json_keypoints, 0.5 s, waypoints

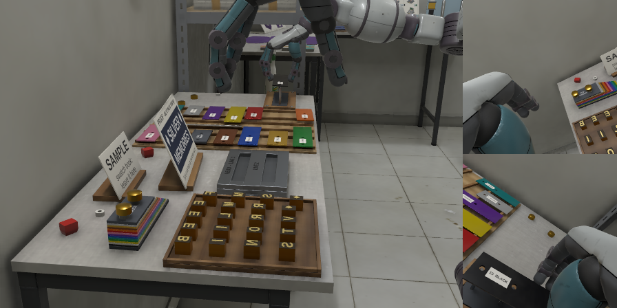R 640 -567 87, 6 1 -100, 100 4 6, 45, tips 21 23 154, 30 87 155, 6 88 155. L 580 469 291, 0 0 -100, -98 -20 0, 119, tips 22 14 152, 30 -130 154, 6 -130 154. Base. Camera 545 1114 415, 14 -93 -34, -99 -15 0
{"right": {"points": [633.1, -568.3, 207.2, 607.7, -568.5, 85.6, 672.1, -566.3, 89.3], "thumb": [21.1, 22.7, 153.5], "index": [29.7, 87.2, 154.7], "middle": [5.8, 88.0, 154.5]}, "left": {"points": [580.4, 469.0, 411.3, 512.0, 454.8, 291.5, 648.2, 482.4, 291.1], "thumb": [21.6, 13.5, 151.9], "index": [29.9, -129.7, 153.6], "middle": [5.8, -130.2, 154.5]}, "base": [0.0, 0.0, 0.000]}

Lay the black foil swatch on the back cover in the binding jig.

{"right": {"points": [632.9, -568.2, 197.3, 615.1, -568.1, 76.1, 664.5, -566.4, 79.0], "thumb": [21.2, 27.7, 153.1], "index": [29.7, 84.0, 154.3], "middle": [5.9, 87.6, 154.0]}, "left": {"points": [580.1, 468.7, 411.3, 511.8, 454.4, 291.5, 648.0, 482.0, 291.2]}, "base": [0.1, -0.1, 0.000]}
